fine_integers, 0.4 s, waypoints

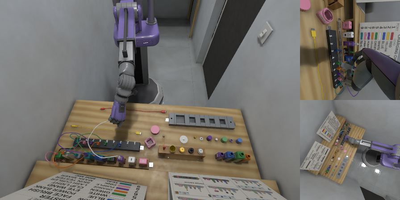R 754 -110 185, -2 -66 -75, 96 20 -20, 0, tips 18 34 104, 21 60 104, 7 33 70, -8 29 64, -17 31 57. Base. Camera 1110 69 891, -55 3 -83, 9 100 -2
75438,-11018,18533,15715,20783,-7993,0,1842,3385,10422,2082,6041,10413,677,3273,7015,-755,2884,6425,-1682,3110,5667,0,0,0

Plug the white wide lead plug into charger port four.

82208,-11866,14748,17337,14601,-10044,27,1837,4265,9815,2116,5056,9835,671,3227,7061,-779,2914,6301,-1627,3113,5738,-8,-8,1
